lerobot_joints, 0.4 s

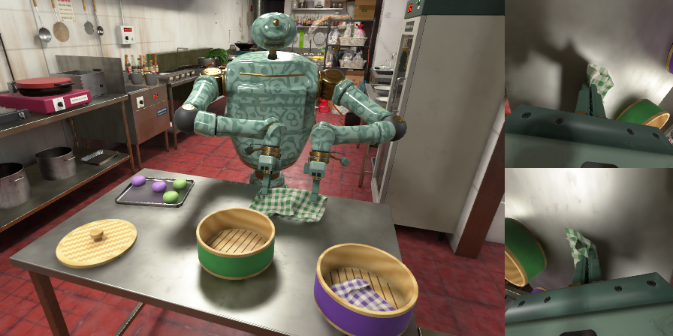R joints 88 13 -99 110 91 -114 63, 450 -20 51, 38 -11 -92, -88 25 -40, 3. L joints 71 43 -78 119 77 -97 -1, 488 140 51, 38 -11 -92, 89 -24 39, 2. Torso joints 276. Base. Camera 1356 -50 554, -91 -2 -42, -2 100 1
{"right_j1.pos": 87.5, "right_j2.pos": 13.2, "right_j3.pos": -98.7, "right_j4.pos": 109.9, "right_j5.pos": 90.8, "right_j6.pos": -114.1, "right_j7.pos": 62.7, "right_grip.pos": 2, "left_j1.pos": 71.3, "left_j2.pos": 42.6, "left_j3.pos": -78.4, "left_j4.pos": 119.3, "left_j5.pos": 77.3, "left_j6.pos": -96.9, "left_j7.pos": -0.8, "left_grip.pos": 2, "t1.pos": 275.8, "forward.pos": 0.0, "left.pos": 0.0, "turn_left.pos": 0.0}

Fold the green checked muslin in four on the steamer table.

{"right_j1.pos": 85.2, "right_j2.pos": 9.4, "right_j3.pos": -104.1, "right_j4.pos": 113.1, "right_j5.pos": 86.9, "right_j6.pos": -118.5, "right_j7.pos": 73.8, "right_grip.pos": 4, "left_j1.pos": 64.9, "left_j2.pos": 47.0, "left_j3.pos": -80.2, "left_j4.pos": 126.7, "left_j5.pos": 65.2, "left_j6.pos": -93.6, "left_j7.pos": 2.6, "left_grip.pos": 0, "t1.pos": 275.3, "forward.pos": 0.0, "left.pos": 0.0, "turn_left.pos": 0.0}
